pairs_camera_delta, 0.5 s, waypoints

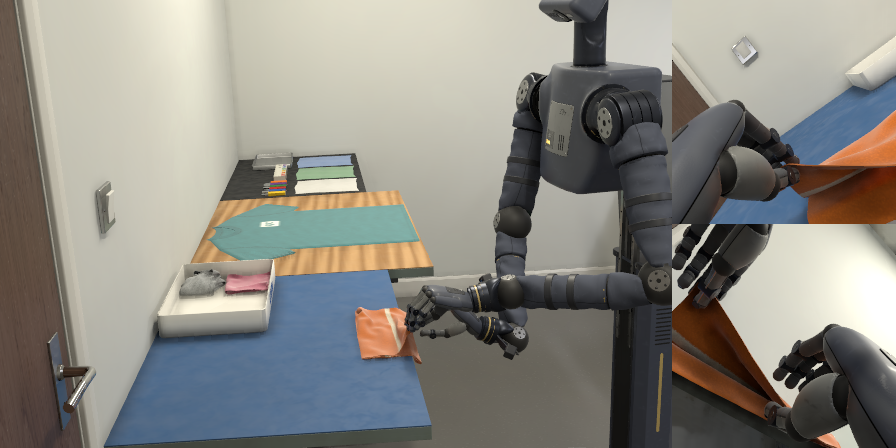R 204 236 1901, -95 29 5, -30 -92 -26, 22, tips 15 28 124, 21 66 126, 4 65 125, -13 66 121, -28 68 109. L 166 217 1769, -66 73 18, 75 64 19, 0, tips 15 -40 125, 21 -52 126, 3 -49 126, -13 -47 121, -28 -49 110. Base. Camera 748, -6 -96 -26

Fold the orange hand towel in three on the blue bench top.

R: position x=-13 y=-3 z=-2 rotation rx=-0.7 ry=-0.5 rz=+0.0 grip=+1 thumb thumb_x=+0 thumb_y=-1 thumb_z=+0 index index_x=+0 index_y=+0 index_z=+0 middle middle_x=+0 middle_y=+0 middle_z=+0 ring ring_x=+0 ring_y=+1 ring_z=+1 little little_x=+0 little_y=+0 little_z=+0 | L: position x=+0 y=+0 z=+0 grip=+1 thumb thumb_x=+2 thumb_y=-18 thumb_z=-6 index index_x=-1 index_y=+10 index_z=-3 middle middle_x=+1 middle_y=+6 middle_z=-3 ring ring_x=+0 ring_y=-1 ring_z=+0 little little_x=+0 little_y=+0 little_z=+0 | base forward=+0 left=+0 turn_left=+0.0
